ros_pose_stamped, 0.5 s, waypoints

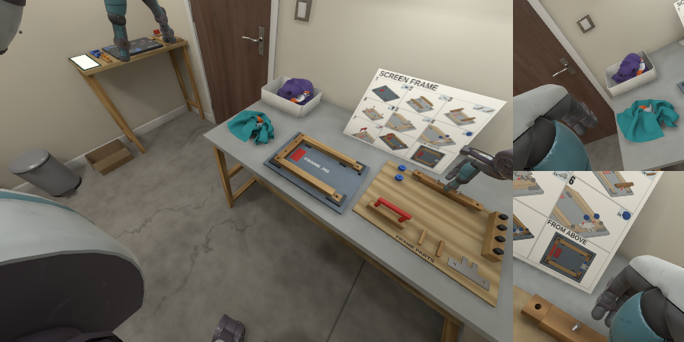R 850 -419 68, -1 1 -100, 95 -33 -1, 40, tips 21 28 153, 30 88 155, 6 88 154. L 541 517 445, 0 0 -100, -100 0 0, 119, tips 21 13 152, 30 -130 154, 6 -130 154. Base. Camera 198 35 601, 55 29 -78, 46 -89 0
right_pose: {position: {x: 0.8495, y: -0.4185, z: 0.0680}, orientation: {x: -0.814, y: -0.580, z: 0.000, w: 0.005}}
right_gripper: {position: 0.0400}
right_thumb: {thumb_x: 0.0213, thumb_y: 0.0278, thumb_z: 0.1533}
right_index: {index_x: 0.0299, index_y: 0.0879, index_z: 0.1548}
right_middle: {middle_x: 0.0057, middle_y: 0.0885, middle_z: 0.1543}
left_pose: {position: {x: 0.5410, y: 0.5169, z: 0.4453}, orientation: {x: -0.707, y: 0.707, z: -0.001, w: 0.000}}
left_gripper: {position: 0.1190}
left_thumb: {thumb_x: 0.0214, thumb_y: 0.0135, thumb_z: 0.1519}
left_index: {index_x: 0.0299, index_y: -0.1296, index_z: 0.1536}
left_middle: {middle_x: 0.0057, middle_y: -0.1301, middle_z: 0.1545}
base: {forward: 0.0000, left: 0.0000, turn_left: 0.000}

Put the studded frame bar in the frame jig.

right_pose: {position: {x: 0.8508, y: -0.4258, z: 0.0568}, orientation: {x: -0.819, y: -0.573, z: 0.002, w: 0.001}}
right_gripper: {position: 0.0402}
right_thumb: {thumb_x: 0.0212, thumb_y: 0.0279, thumb_z: 0.1533}
right_index: {index_x: 0.0301, index_y: 0.0880, index_z: 0.1548}
right_middle: {middle_x: 0.0057, middle_y: 0.0885, middle_z: 0.1542}
left_pose: {position: {x: 0.5408, y: 0.5172, z: 0.4455}, orientation: {x: -0.707, y: 0.707, z: -0.001, w: 0.000}}
base: {forward: 0.0000, left: -0.0002, turn_left: 0.000}
